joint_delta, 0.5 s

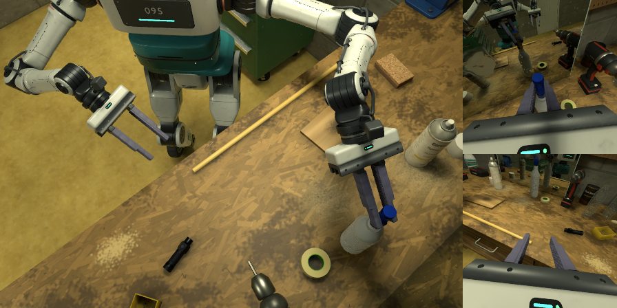R joints 59 35 -52 120 -113 61 9, 475 38 139, 37 76 -53, 90 -44 0, 54. L joints 94 67 -71 83 51 -72 -137, 646 560 250, 72 39 -58, 47 -88 -1, 21. Torso joints 343. Camera 856 328 934, -42 -10 -90, -11 99 -6

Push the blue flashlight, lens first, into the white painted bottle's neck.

R500500500500500500500500 L495502499503499504504535
